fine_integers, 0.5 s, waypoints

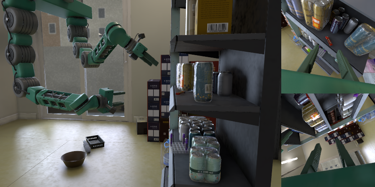R 472 -92 323, 43 90 -1, -18 8 -98, 44. L 623 -47 492, 62 52 -59, 64 -77 0, 53. Base. Camera 881 -1083 497, -30 94 -14, 95 30 -1
47182,-9238,32302,-14995,4987,-1892,4410,62344,-4673,49232,-24042,-8690,-12242,5349,0,0,0

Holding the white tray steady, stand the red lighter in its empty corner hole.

47178,-9235,20737,-14990,4982,-1898,4410,62329,-4649,37615,-24042,-8686,-12238,5349,6,7,-3
